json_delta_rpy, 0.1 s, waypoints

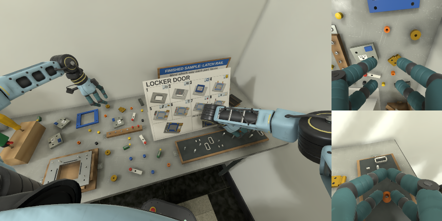R 532 -259 85, 21 -84 -50, -97 -24 0, 0, tips 19 -6 130, 19 7 131, -19 13 131, -19 -13 132. L 493 452 130, 12 -23 -97, 88 47 0, 26, tips 19 21 131, 19 -21 131, -19 -21 131, -19 21 131. Base. Camera 128 21 613, 61 16 -77, 25 -97 0

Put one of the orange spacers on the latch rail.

{"right": {"position": {"x": 0.7, "y": 3.3, "z": -7.0}, "rotation": {"roll": 0.1, "pitch": 0.3, "yaw": -0.4}, "thumb": {"thumb_x": 0.0, "thumb_y": 1.6, "thumb_z": -0.7}, "index": {"index_x": 0.0, "index_y": -2.9, "index_z": -1.0}, "middle": {"middle_x": 0.0, "middle_y": -6.2, "middle_z": -1.9}, "ring": {"ring_x": 0.0, "ring_y": 6.5, "ring_z": -2.1}}, "left": {"position": {"x": -3.3, "y": 5.8, "z": -65.4}, "rotation": {"roll": 0.0, "pitch": 0.0, "yaw": 0.8}, "thumb": {"thumb_x": 0.0, "thumb_y": -0.1, "thumb_z": 0.0}, "index": {"index_x": 0.0, "index_y": 0.1, "index_z": 0.1}, "middle": {"middle_x": 0.0, "middle_y": 0.1, "middle_z": 0.1}, "ring": {"ring_x": 0.0, "ring_y": -0.1, "ring_z": 0.1}}, "base": {"forward": 0.2, "left": 0.5, "turn_left": 0.0}}
